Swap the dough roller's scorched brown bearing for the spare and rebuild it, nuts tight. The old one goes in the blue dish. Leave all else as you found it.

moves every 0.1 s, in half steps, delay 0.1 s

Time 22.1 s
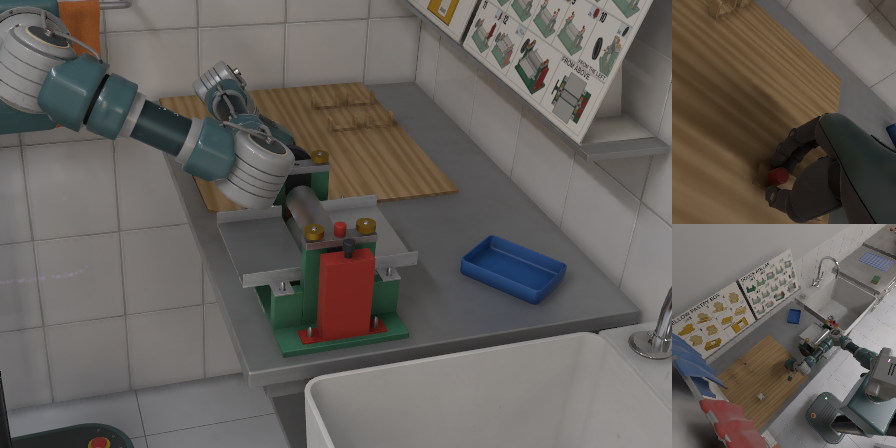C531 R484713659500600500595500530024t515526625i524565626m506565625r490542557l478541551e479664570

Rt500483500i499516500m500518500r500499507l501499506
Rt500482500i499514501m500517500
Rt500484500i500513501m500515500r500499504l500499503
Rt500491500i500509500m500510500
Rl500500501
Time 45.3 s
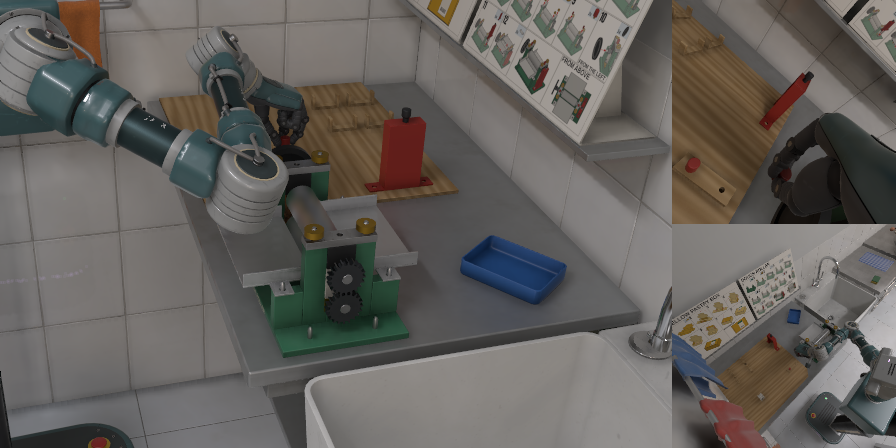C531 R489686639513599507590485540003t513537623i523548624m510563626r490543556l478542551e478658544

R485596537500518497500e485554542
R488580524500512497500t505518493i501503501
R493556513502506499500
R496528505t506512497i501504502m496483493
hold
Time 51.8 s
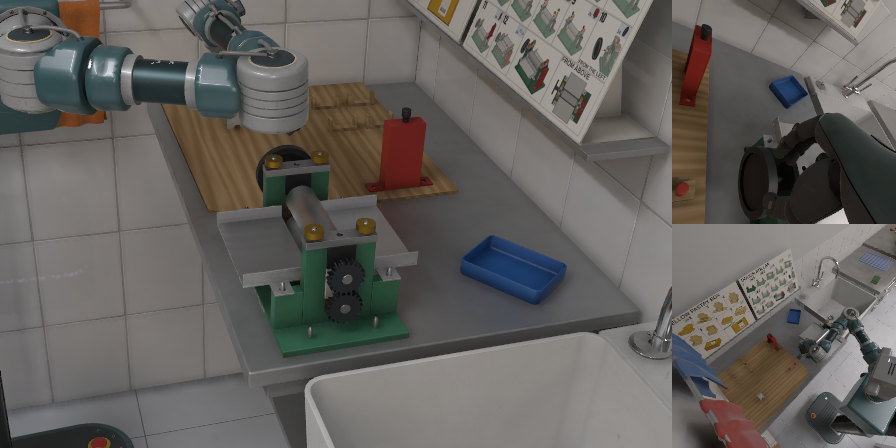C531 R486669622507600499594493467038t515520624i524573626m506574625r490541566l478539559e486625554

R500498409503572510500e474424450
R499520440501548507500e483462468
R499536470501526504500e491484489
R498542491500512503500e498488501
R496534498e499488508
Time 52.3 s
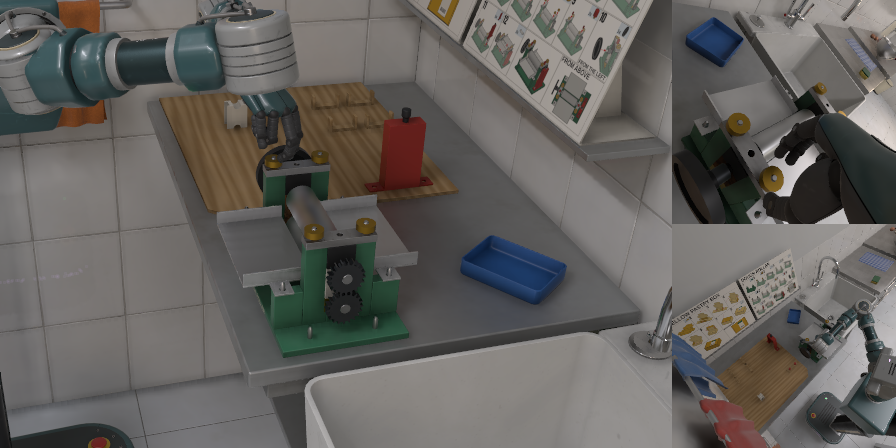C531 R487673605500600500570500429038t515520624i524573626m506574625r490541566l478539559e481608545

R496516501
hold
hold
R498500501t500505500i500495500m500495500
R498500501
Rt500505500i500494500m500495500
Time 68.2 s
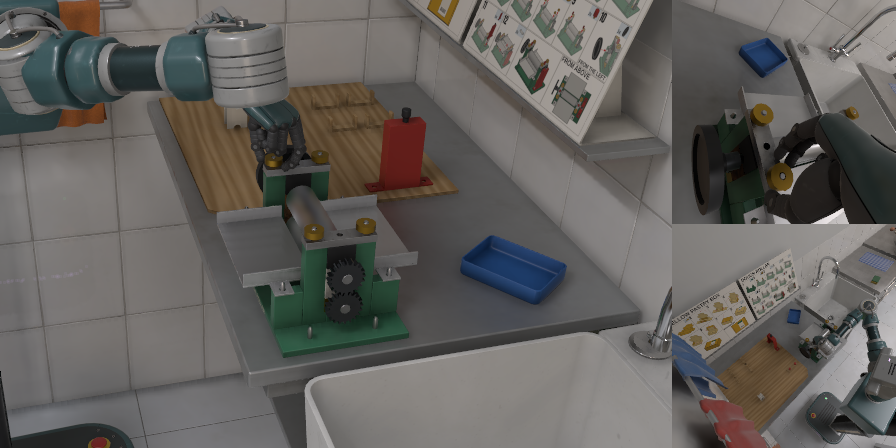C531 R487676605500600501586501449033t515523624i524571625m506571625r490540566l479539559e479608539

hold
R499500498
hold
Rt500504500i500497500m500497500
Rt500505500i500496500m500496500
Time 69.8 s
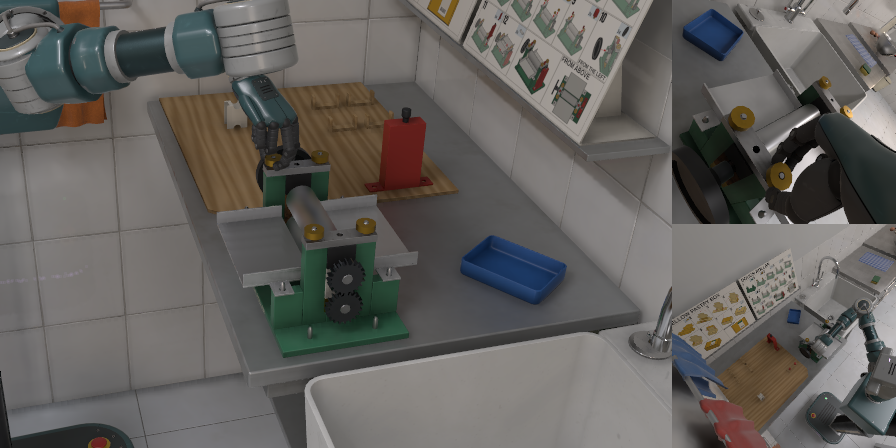C531 R487676605499600500570500428021t515526624i524563625m506563625r490540564l479539557e480603546

R497500500500468500500t502520494r500500497
R497500500502440499500t502521494i498488497l500500498e482496451
R497500500502414499500t502523493i497487496m500489496r500500497l500500498
R497500502503398500500t502526491i497486495m500489495l500501498
R497500502501390502500t502528490i498484494m500488494r500501497l500501498e445524381
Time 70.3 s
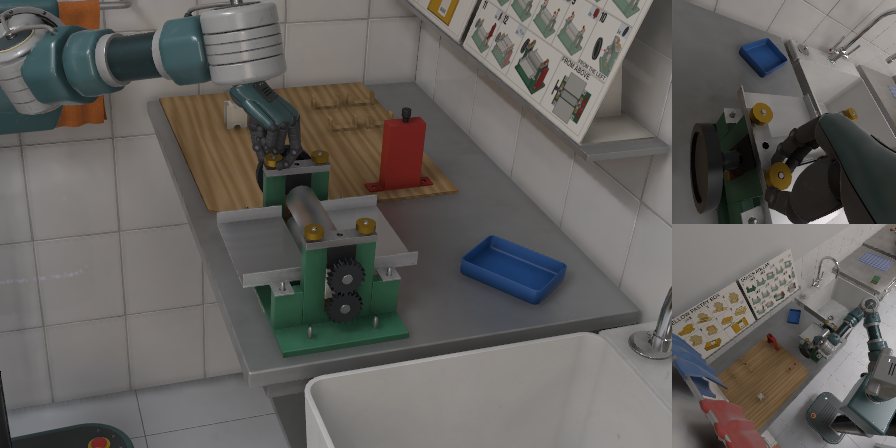C531 R487676605500600500595500468021t516526624i524563626m506562625r490540560l479539554e477603538

R496500501502388499500l500501498
R494500502502392499500t501528490m500488495
R494500502503398500500r500501499l500501499e429540406
R494500502503406500500
R494500502503412500500
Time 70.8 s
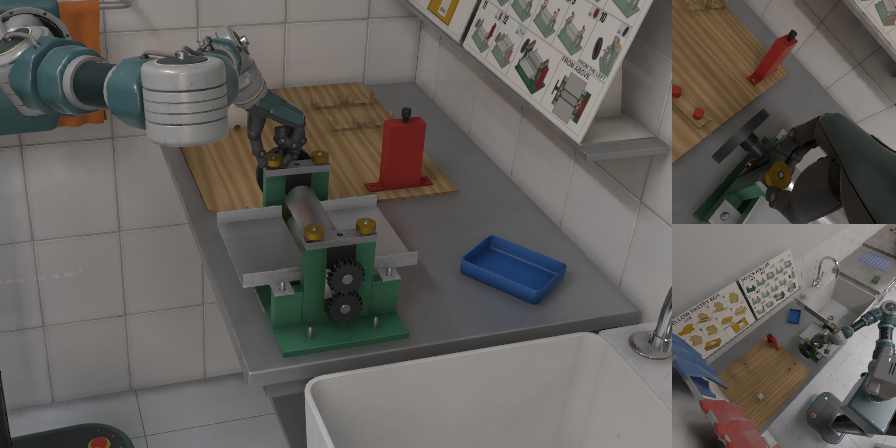C531 R487676605500600499582500557020t515527624i525562625m507562625r490541557l478541551e462611511

R494500502501416502500r499501499l500501499
R496500501501420502500
R496500501503422500500
R496500501503422500500e508530501
R496500501501418502500e524542514
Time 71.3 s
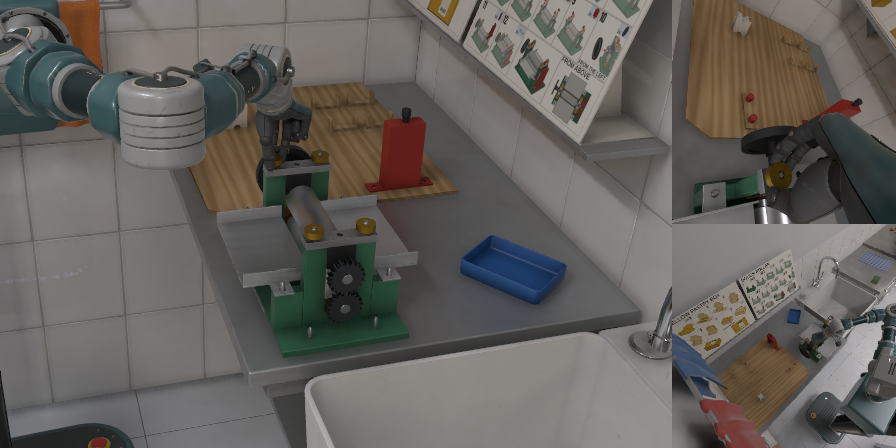C531 R487676605501600500523500597020t514527624i525562625m507563625r490542556l478542551e456615504

R497500500500412503500e536544527
R497500500500402500500t504527491m499486494r500501500
R496500501500392500500
R496500501500388500500e561500572
R497500500500388500500
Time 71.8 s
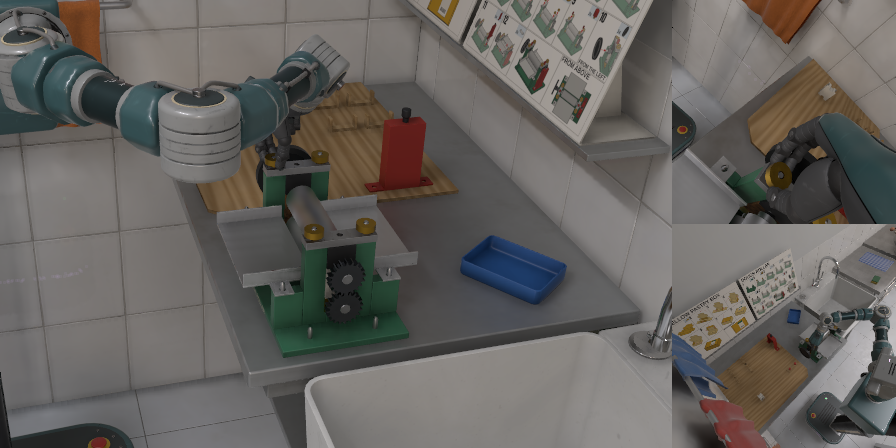C531 R487676605500600500442500582020t514527624i525562625m507562625r490543556l478542551e466623513

R497498500500388500500
R497500500500388500500t504524492i496486495m499488495e550496588
R497500500500388500500e542480586
R499498498499388498500t503521494i497488496m499490496
R499500498499388498500t503520494e527480578
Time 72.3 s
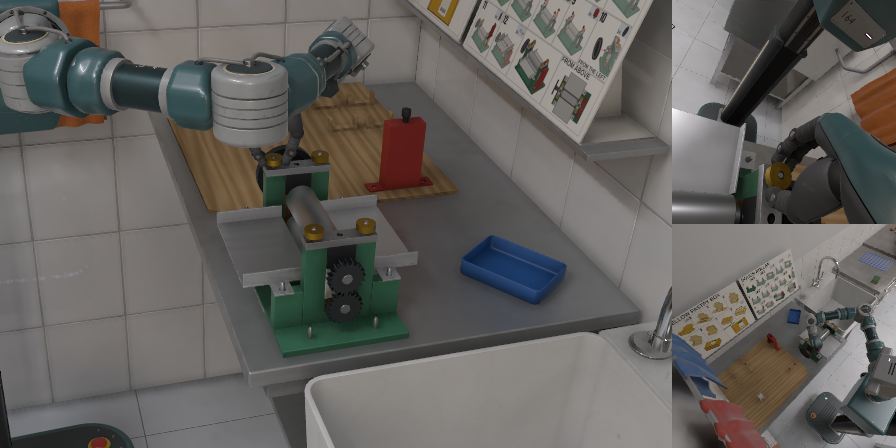C531 R486676605500600501400500496020t515527624i524563626m506562625r490543556l478542550e479621534

R499500498499388498500e518452575
R499500498499388498500t502522493i498486495e507426568
R500500500500394500500t502525492i498485495m500488495e503444556
R500500500498428501500t502524492m500489495
Rt502525492
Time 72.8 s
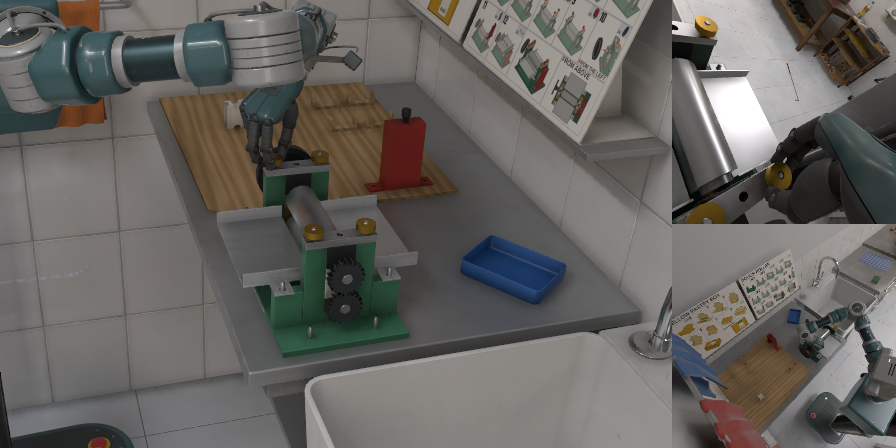C531 R486676605499600500445500416020t515527624i524563626m506562625r490543556l478542550e483610551

Rt503528490i497484494m499487494
hold
Rt503523493i497487495m499489495
R498500501502504499500t501509498i499495498m500496498
R498500501502508499500t500499500i500501500m501500500
R498500501500518500500i501501500m501501500
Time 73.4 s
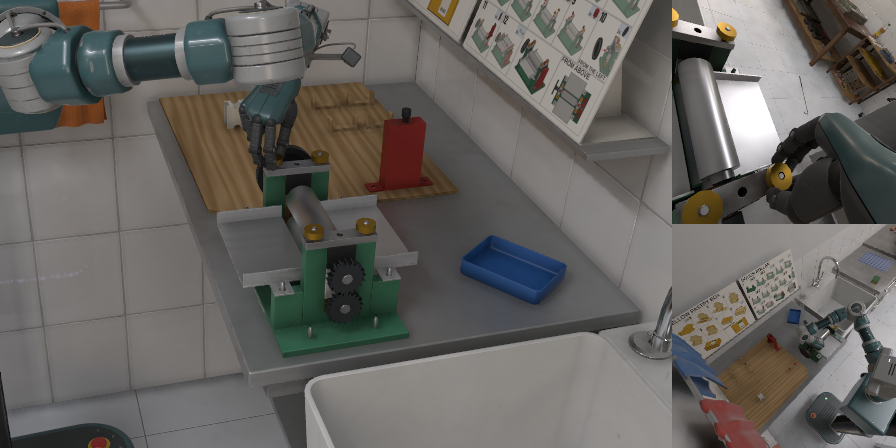C531 R487676605500600500450500413022t514526624i524563625m506563625r490543556l478542550e483609553

R498500501500532500500t501499500i500502500m500502500
R497500502500564500500t501499500i500502500m500502500e496502478
R496500501500594500500t501496500i500506500m500506500r500500501l500500501
R497498502499612498500i500506500m500507500r500499502l500498504e487508444
R496498501500616500500t501499500r500498506l501497504
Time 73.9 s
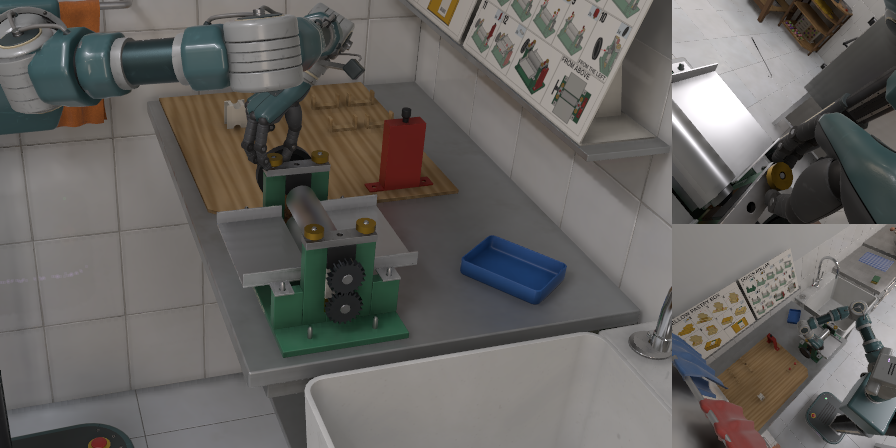C531 R487676605499600500414499449030t514522624i524567625m507568626r490543557l478542551e482610548

R497498502500616500500m500502500r500499504l500499503e475508426
R497500502500614500500l500500502
R495498504500614500500t500501500m500499500r500498503l500500502e457506409
R495498504502614499500r500498504
R497498502502616499500l501500502e442502409
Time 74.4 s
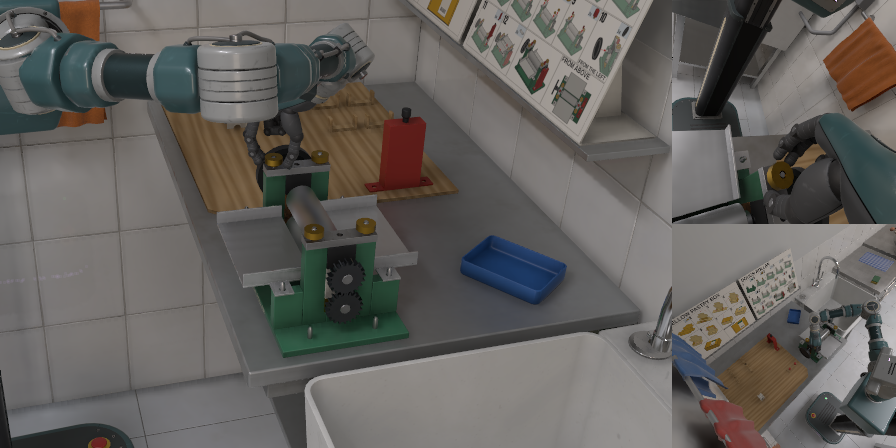C531 R487676605500600499411500546033t515522624i524571625m507571626r490540563l478540556e476612529

R497498502502614499500r500500502
R497498502502610499500r500501501l501500502
R497498502502604499500r500501501l500500502e442498439
R497496502502594499500
R495496504502582499500
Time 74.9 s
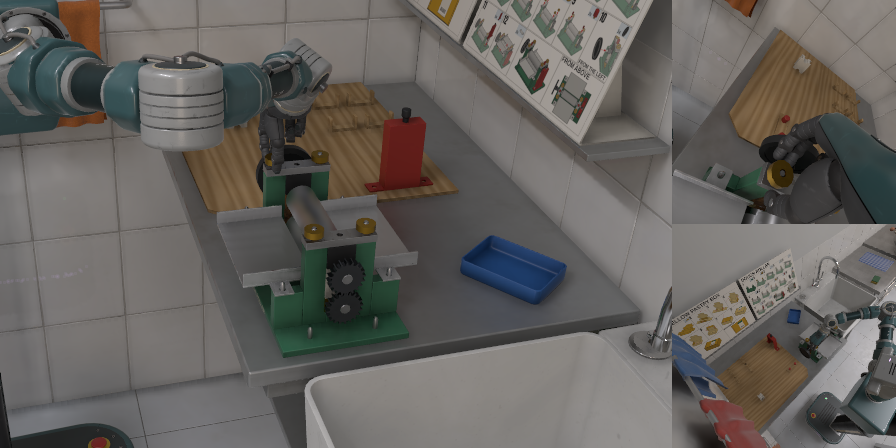C531 R487676604500600500487500599033t515523624i524571625m507571626r490540566l479540559e461612510

R495498504500576500500l501499501e475508474
R497500502500574500500e484522479
R497500502500574500500e494530489
R498500501500576500500e504528499
R498498501499582498500e519520511
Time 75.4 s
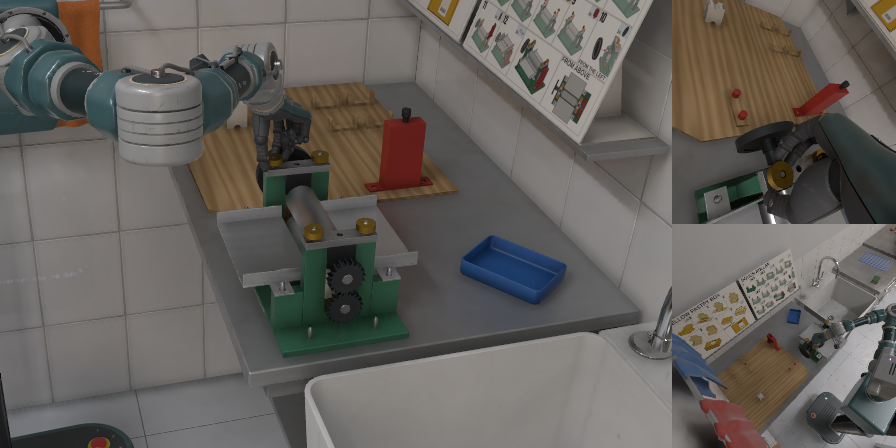C531 R487676605500600500552500586033t515523624i524571625m507571626r490540566l479539560e456614504

R500498503499588498500
R500498503499594498500
R500500503498604501500e567470582
R498500501498612501500
R498500501497614500500e571466617
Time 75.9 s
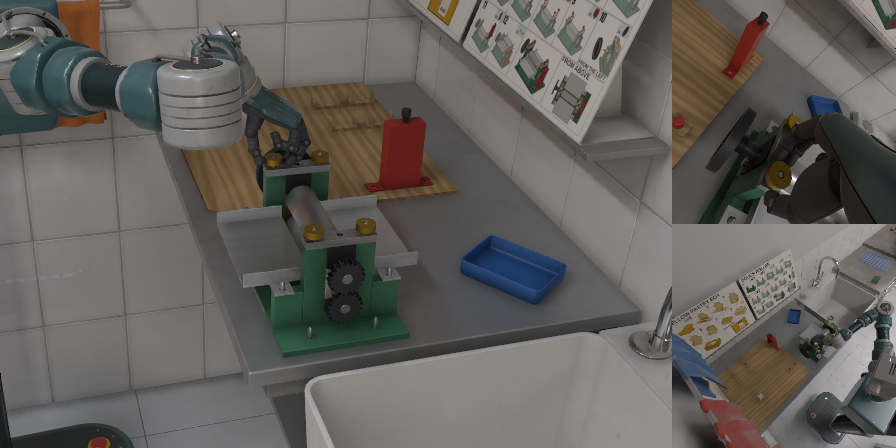C531 R487676605500600501598500519033t515523624i524571625m507571626r490540566l479539560e466614515

R498498501496614498500
R496498501496614501500e545466617
R494500499496604501500e524446603
R496498498496566501500
Re500478526
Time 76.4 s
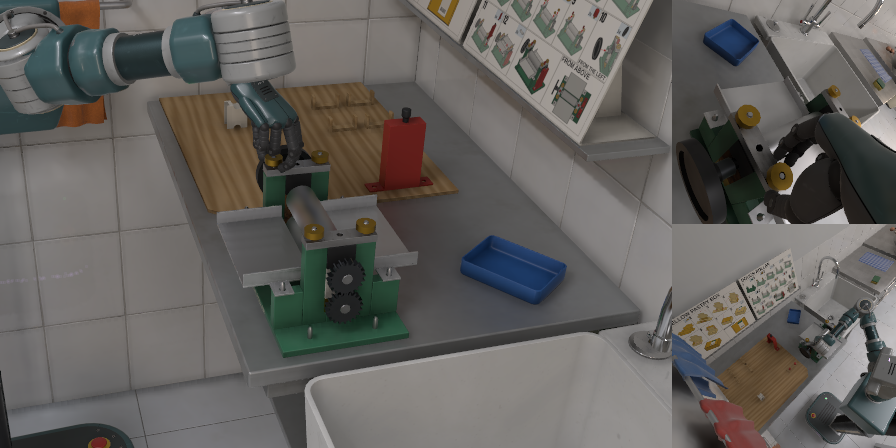C531 R487676605501600500573500432033t515523624i524571625m507571626r490540566l479539560e480604543

R497498500498506501500
hold
R497500502
Rt500503500i499496500m500496500
Rt500505500i499495500m500494500
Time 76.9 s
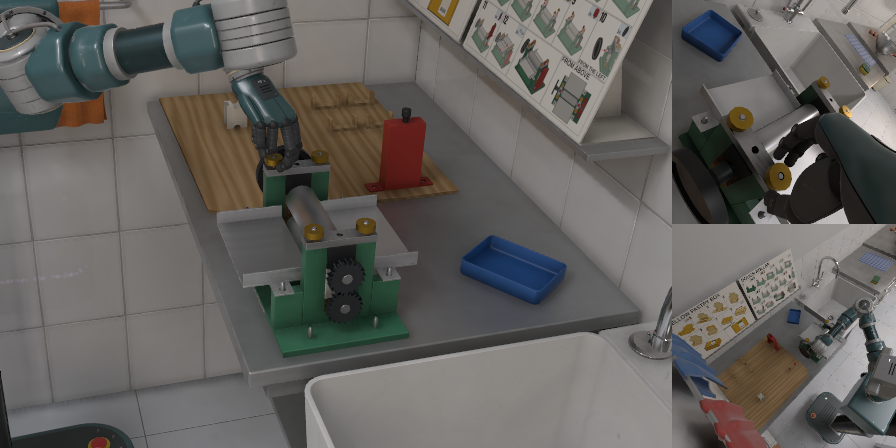C531 R487676605500600500569500428033t515523624i524571625m507571626r490540566l479539560e480601547

Ri500495500
Rt500499500i500495500m500494500
Rt500499500i500495500m500494500
Ri500494500m500499500
Rt500509498i500497499m499497498l500500499
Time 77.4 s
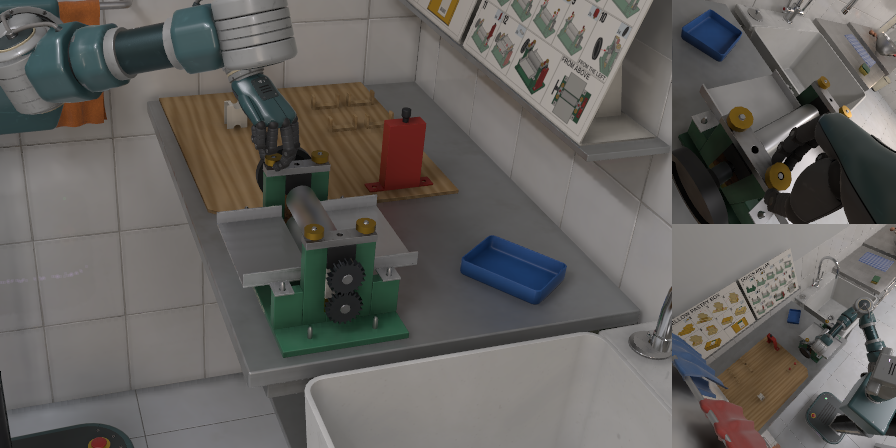C531 R487676605500600500569500428025t515524625i524563626m507563626r490540566l479539560e480601547

Rt502521494i499494497m499493496r500500497l500500498
Rt502527492i498491496m499489495l501500497
Rt502520494i498492497m500491496r500500497
R497498500500494500500i498491497m500490496r500500497l501500497
R498498501500470500500t501520494r500500497
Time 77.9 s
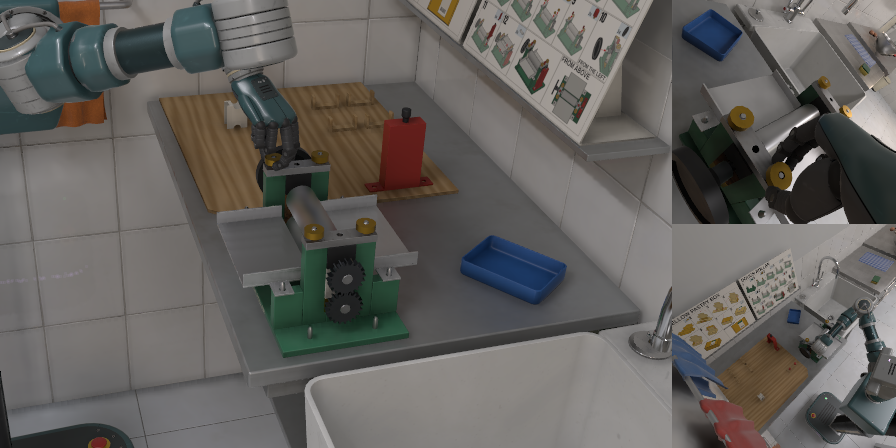C531 R487676605500600500570500428021t515527624i524563625m506564625r490540563l480539557e480601547

R498500501500442500500i499490497r500500497l500500498
R498500501503416500500t501521494m499489496r500500497l500500498e472504425
R497500502503398500500t501522493l500500498
R496500501502390499500t501525492i498489496m499488495r500501497l500501498e446524382
R496500501502390499500t501527490i498488496m500487494
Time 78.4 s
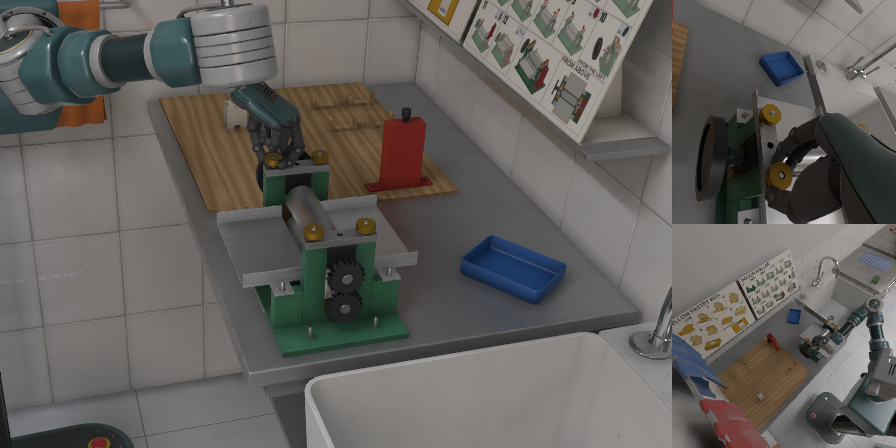C531 R487676605500600500599500485020t516527624i524563625m506563625r490540559l479539553e475602533

R494500502502392499500i497487496l500501499
R496500501503396500500r500501499l500501499e430544403
R497498502503404500500m499486494
R497500502503414500500
R497500502503420500500i498486495r499501499l500501499
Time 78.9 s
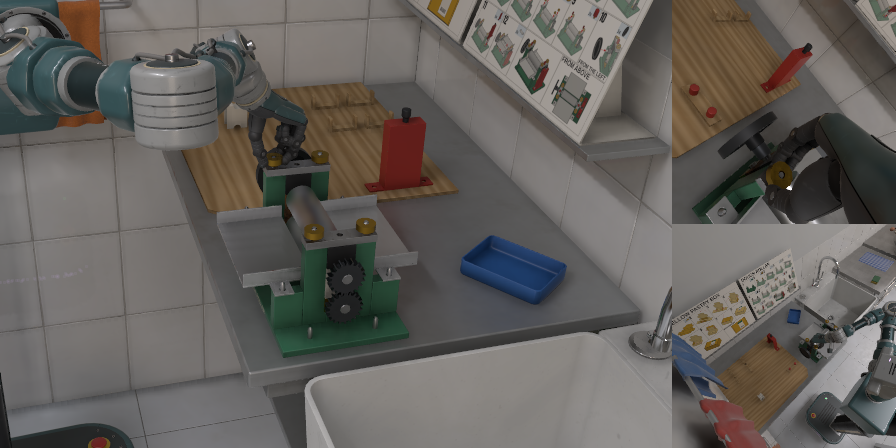C531 R487676605500600499573500568020t516528624i523563625m506564625r490541557l478541552e459611508

R497500502501422502500
R497498502502422499500e495524491
R497498502502422499500t500525491r500501499e507534499
R498498501502418499500e519544508
R498498501500412500500
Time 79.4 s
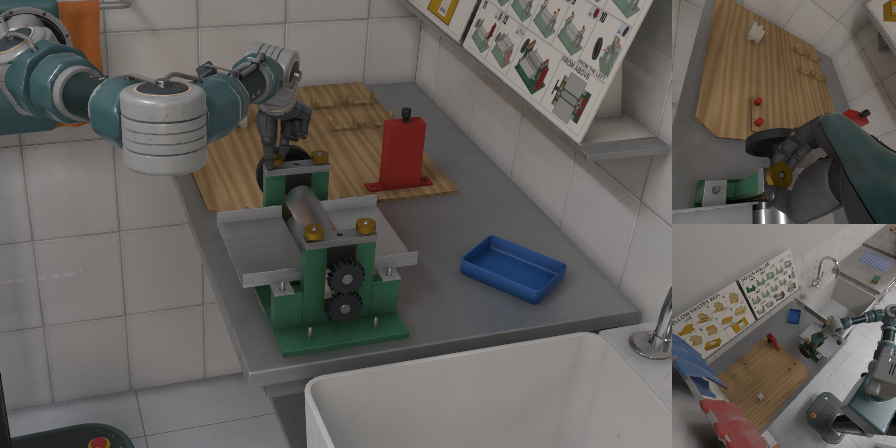C531 R487676605500600500513500599020t516528624i523563625m505563625r490542556l478542551e457617505

R498500501500402500500
R497498502500394500500
R498498501500388500500t499526491
R498498501500388500500
R496498501500388500500e557496587
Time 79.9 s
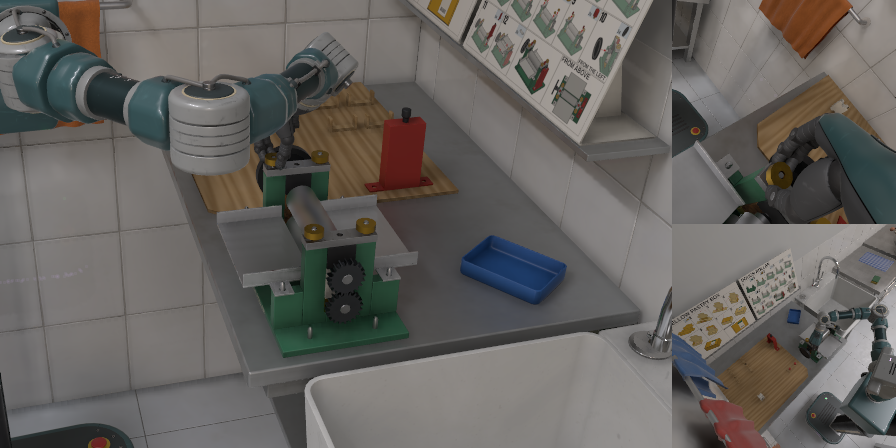C531 R487676605500600500430500572020t516528624i523563625m505563625r490543555l478542551e468622516

R496498501500386500500
R498498501499386498500e546486591
R498498501499386498500e537482587
R498498501499388498500
R497498502499386498500e520464575
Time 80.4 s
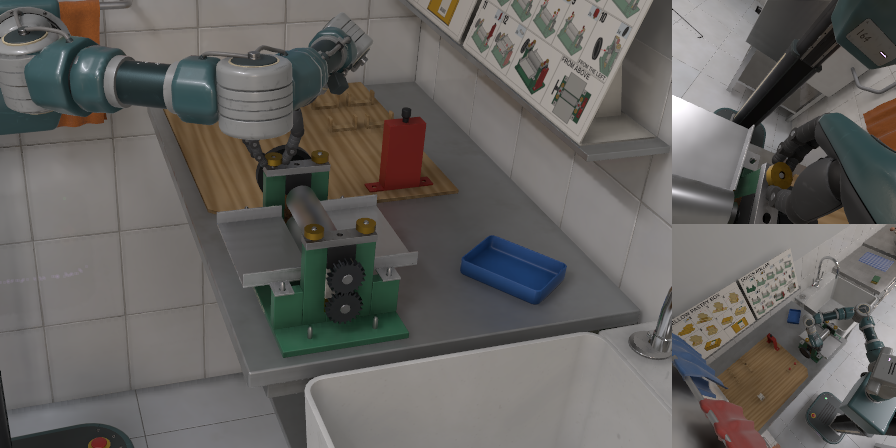C531 R487676605499600502402500481020t515528624i523563625m505563625r490543555l478542551e480620537

R498498501498386497500e510432571
R497498500498388497500e502426564
R497494500496418498500
R497490500
R497490500499490498500
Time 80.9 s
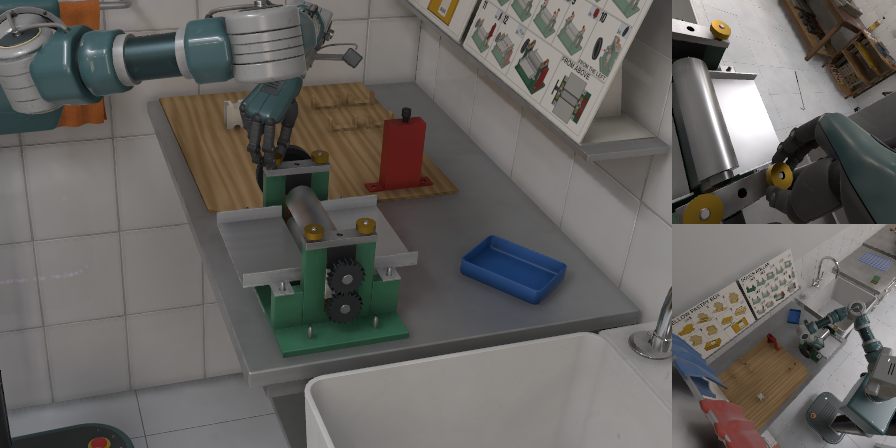C531 R487676605499600500449500414020t515528624i523563625m505563625r490543555l478542551e483608552

hold
hold
hold
R497476502t499525491i499488496m500487494e496482501
R492460503499502498500t499522492i499490496m500488495e490464500
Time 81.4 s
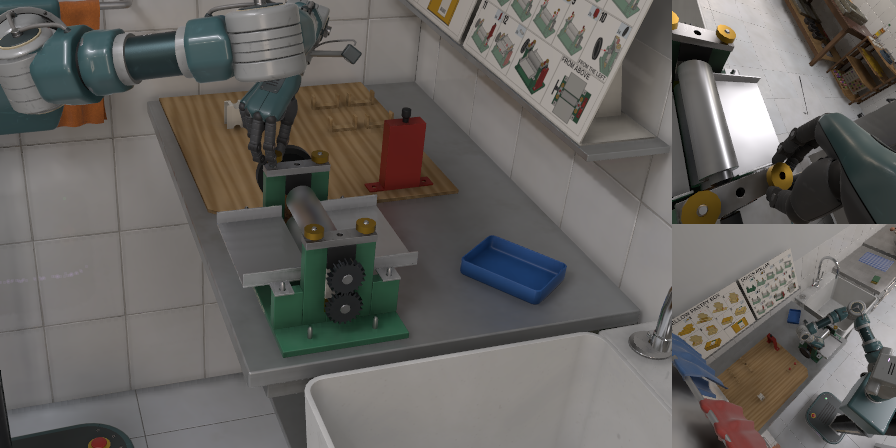C531 R487675605499600500451500413020t514528624i523562625m505563625r490543555l478542551e483608553

R476466508500514500500t499520494i499491497m500489496e488458504
R458488515500528500500t501519495i498492498e494478505
R449506522500538500500t502518495i498493498m500489496e499494506
R447518526500540500500t503518495
R451522528500542500500i499493498
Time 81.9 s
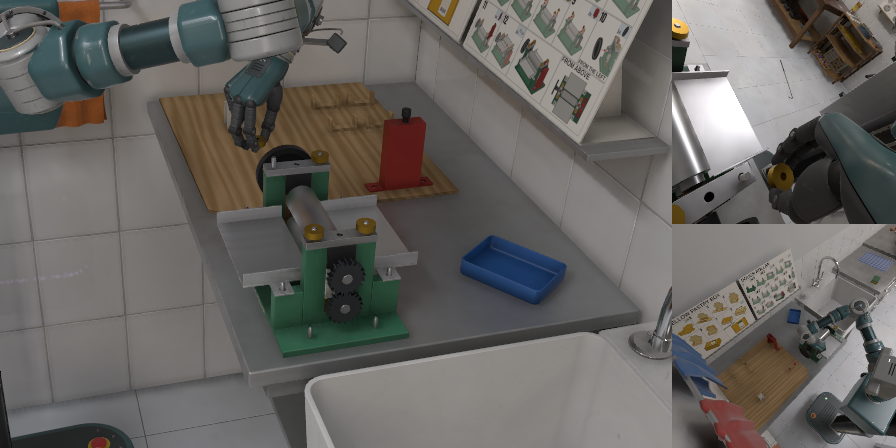C531 R479670608500600500434500425021t511527624i523562625m506564626r490543555l478542551e481601554

R454524528500542500500t504517495m500490496
R459524529500542500500
R463526531500540500500
R469528532500540500500t502516496
R472530532502540499500
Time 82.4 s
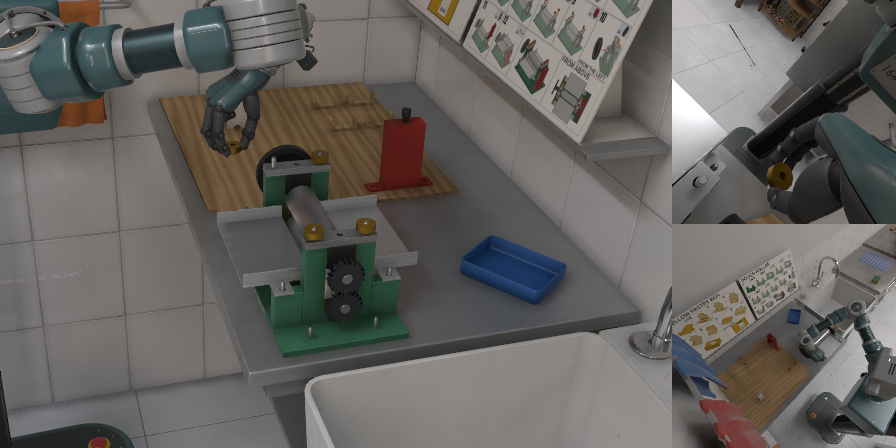C531 R468677616500600500412500453021t513527624i524562625m507564626r490543555l478542551e482604555

R476532534502542499500t502516496
R480536536500542500500
R484542538500540500500
R489548539500540500500e506522508
R493552541502540499500t503517495e506524511
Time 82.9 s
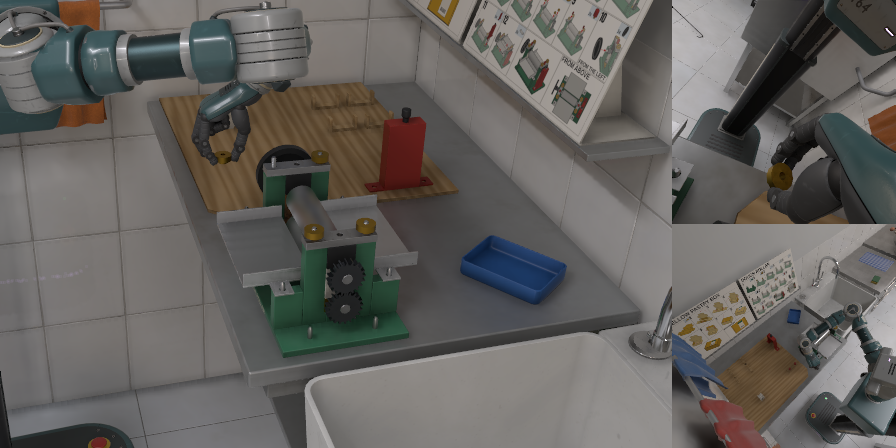C531 R464687625500600500401500488021t513527624i524562625m507564626r490543555l478542551e484610556

R498556542502540499500e507528512
R503560543502540499500e507532512
R508560542502540499500e507534515
R512560544500540500500e506538518
R514558545500540500500e505536516
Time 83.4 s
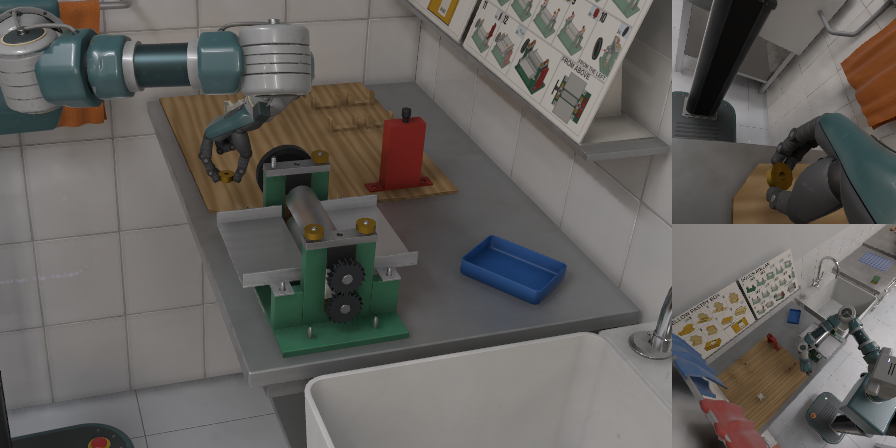C531 R465702635501600499403501524021t514527624i524562625m507564626r490543555l478542551e486617561

R513552536502530499500e504534515
R507542522502520499500t503516495e503526513
R501534512
R498530504
R498518501
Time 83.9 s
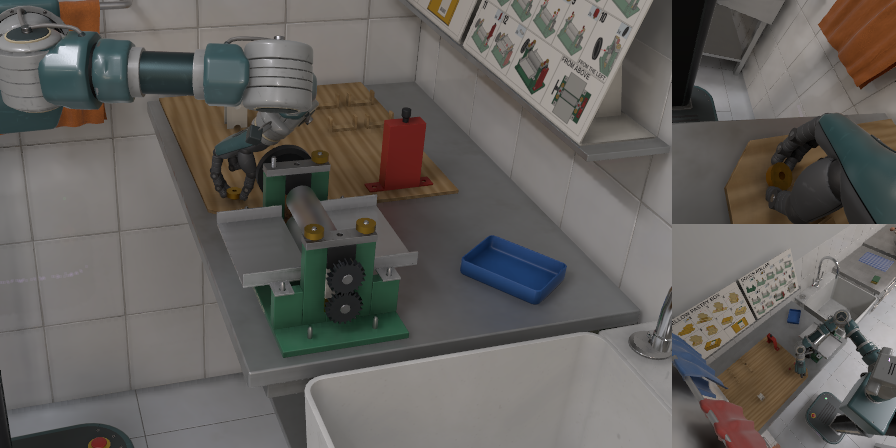C531 R468714642500600499410500543021t515527624i524562625m507564625r490543555l478542551e487625565

hold
R498500501
hold
Rt501513497i499494498m500494498
Rt500504499i499498499m500498499
Rt500499500i500501500m500501500
